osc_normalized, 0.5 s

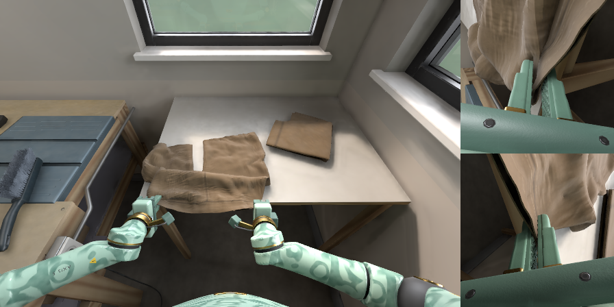R 413 -95 11, 82 -1 -57, 57 1 82, 4. L 420 252 22, 83 -1 -56, -56 2 -83, 11. Base. Head 0 48. Camera 106 0 616, 67 0 -74, 0 -100 0

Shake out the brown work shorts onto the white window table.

[0.001, 0.001, -0.002, 0.000, 0.000, 0.000, 0.89, 0.000, 0.000, 0.000, 0.000, 0.000, 0.000, 0.79, 0.000, 0.000, 0.000, 0.000, 0.000]
